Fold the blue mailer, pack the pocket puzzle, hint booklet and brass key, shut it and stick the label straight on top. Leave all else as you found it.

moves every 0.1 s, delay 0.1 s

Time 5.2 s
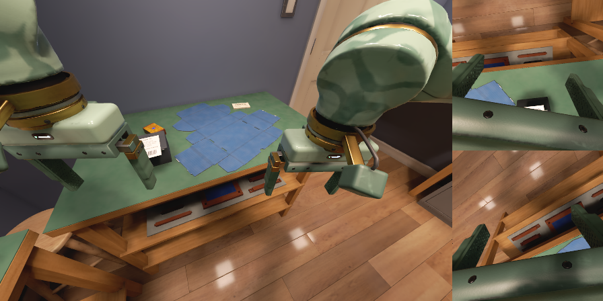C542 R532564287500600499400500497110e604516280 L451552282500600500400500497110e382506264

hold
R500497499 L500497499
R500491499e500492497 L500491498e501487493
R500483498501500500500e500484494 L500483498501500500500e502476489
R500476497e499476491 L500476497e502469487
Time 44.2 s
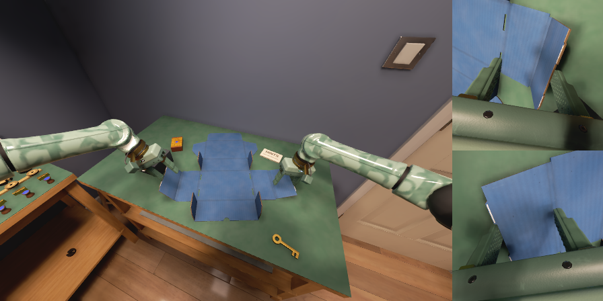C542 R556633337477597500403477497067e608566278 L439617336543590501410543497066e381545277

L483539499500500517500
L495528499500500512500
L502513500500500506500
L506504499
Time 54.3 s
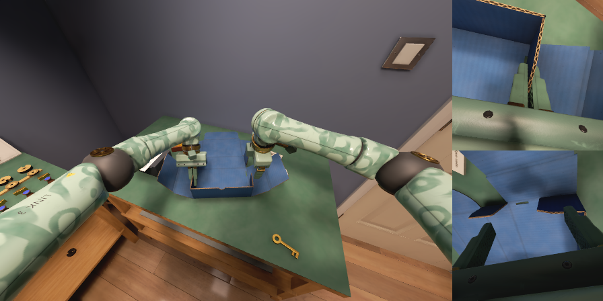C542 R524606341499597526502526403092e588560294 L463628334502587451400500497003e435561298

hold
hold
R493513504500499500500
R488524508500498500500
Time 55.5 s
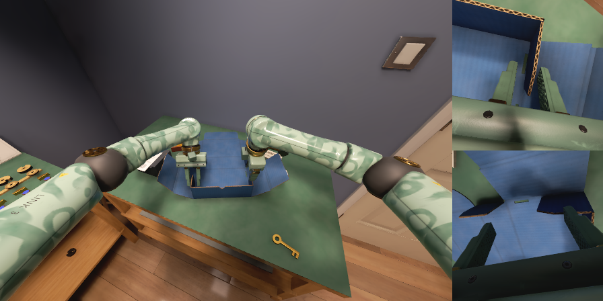C542 R521613344499597525505525403092e584564295 L463628334501588453400500497028e432562297

Le502512496
Le502512497
Le503512496
L500497506503500500508
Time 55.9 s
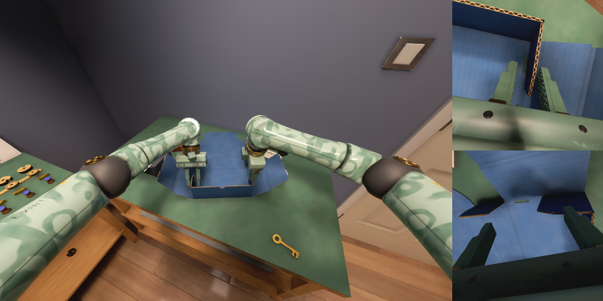C542 R521614344499597525505525403092e584564294 L463629334501588453400500497028e433567296

R500506500 L500488520509500501500e502497501
R500507501 L500483534515500501500
L500486541518500501500
L499492544519499501500
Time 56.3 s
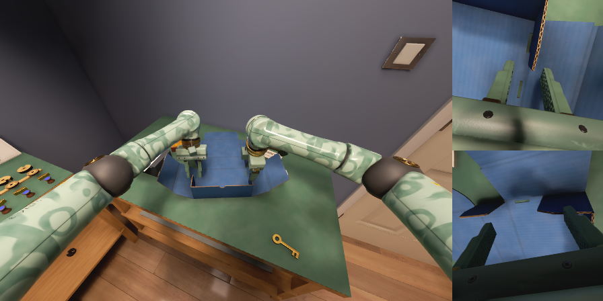C542 R521614344499597525505525403092e584564295 L463623346500595469400499497036e435564297

L499497546519499500500
L499502547519499500500
L499505547519500501500
L498504539517500501500e535484500
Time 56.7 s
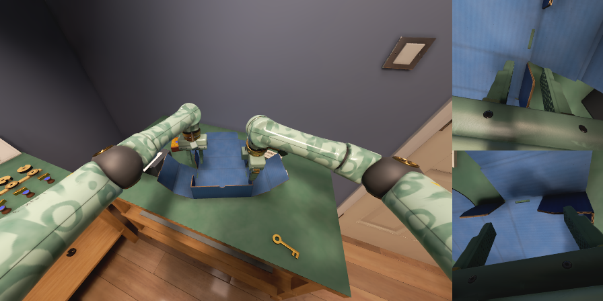C542 R521614344499597525505525403092e584564295 L462624364500600494400500495036e446557298

L497502522511500501500e518493500
hold
hold
L500500501501500501493
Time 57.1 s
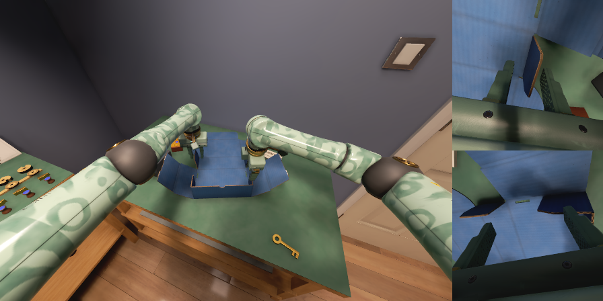C542 R521614345499597525505525403092e584564295 L462624370500600503400500495036e450555298

L500500501
L500500501500500500493
L500500500500500499493
L501499500500500500493
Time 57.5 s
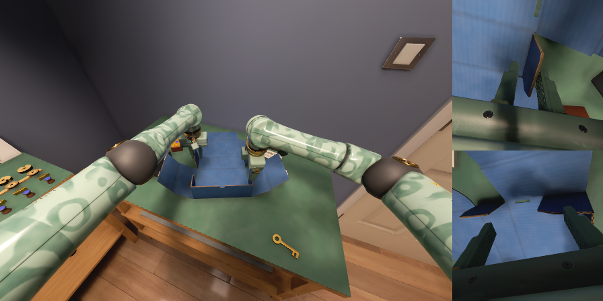C542 R521614345499597525505525403091e584564295 L462624370499600504400500495022e450555298

L500500500500500500493
L500500500500500500493
L500500500500500500494
L500500500500500500496
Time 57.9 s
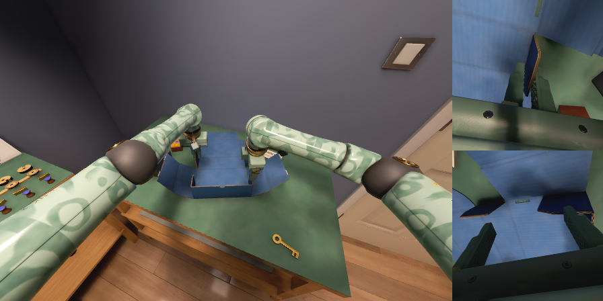C542 R521614345499597525505525403091e584564295 L462624370499600504400499495009e450555298

hold
L501500501501500500497e491505501
L502500501504500500500e466517500
L501498499507500500500e449525497
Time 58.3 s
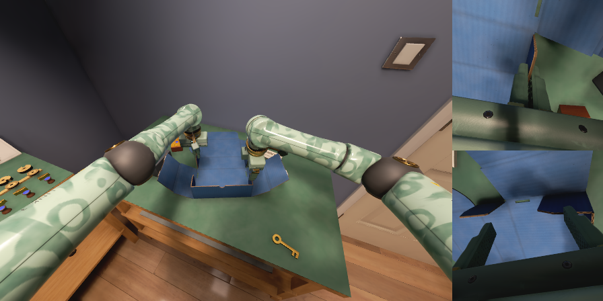C542 R521614345499597525504525403091e584564295 L462624370499600506400499496002e444558298

L500497496509500500500
L500497495511500500500
L500497494515500500500
L500497493518500500500
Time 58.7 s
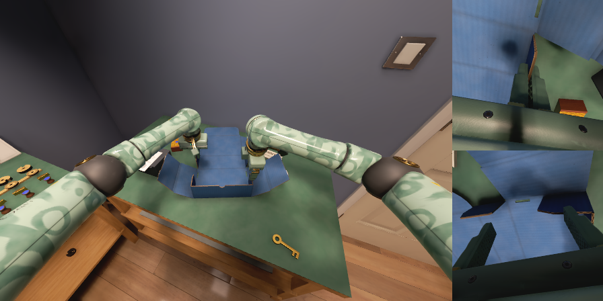C542 R521614344499597525504525403091e584564294 L462622368498597522400499496002e425567295

L500497492518500500500
L500498491518500500500
L501500491518500500500
L501502489515500500500
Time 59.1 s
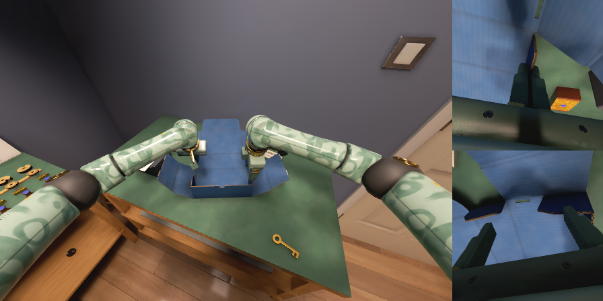C542 R521614344499597525505525403091e584564295 L462621365497588548400499495002e412572289

L502505485505500500500
L502508481496501500500
R500506500 L504510479492502499500
L505513478491502499500e496500498
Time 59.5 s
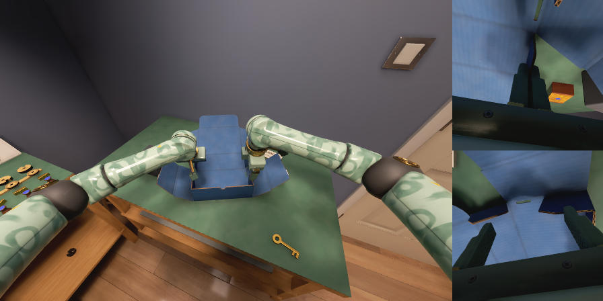C542 R521613344499597524505524403092e584564295 L461621359496586552400499493003e408575287

L506516477490503499500
L506520478489503499500
L505523479488503499500
L505525481489503499500
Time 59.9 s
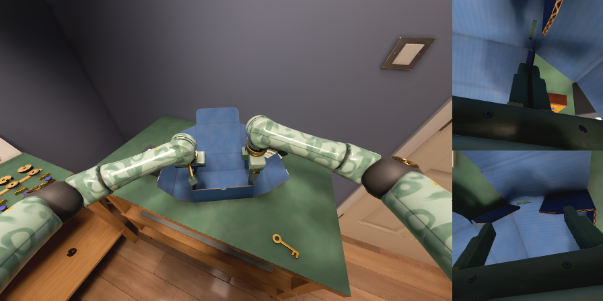C542 R521614345499597525505525403092e584565295 L462624352496590544400500493003e406575286

L505527484489503499500
L505526488490503500500
L504521494
hold
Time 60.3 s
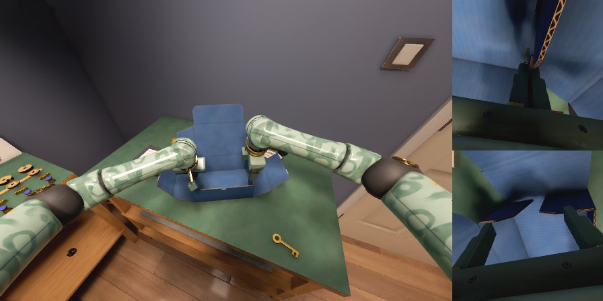C542 R521614345499597525505525403092e584565295 L462629347497593537400500493003e406576286

hold
hold
R500509501495499500500
R500511500489497500500
